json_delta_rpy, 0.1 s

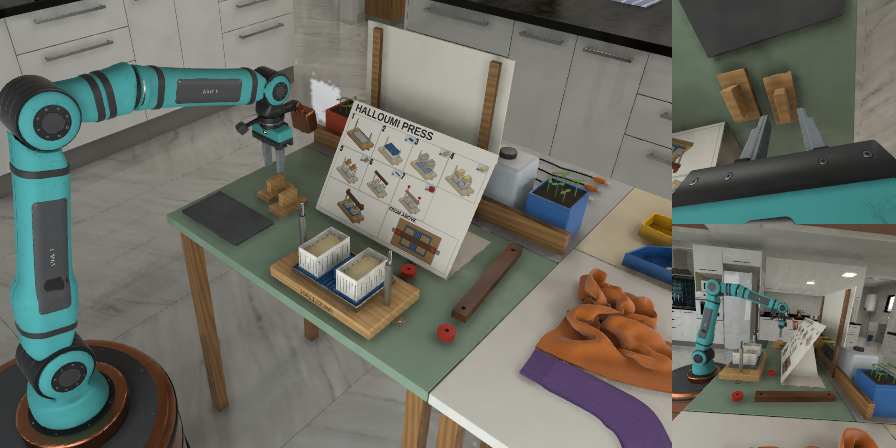R 696 211 91, 0 -1 -100, -35 94 -1, 38. Camera 242 -1135 913, 35 73 -59, 90 -43 0

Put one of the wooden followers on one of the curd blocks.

{}
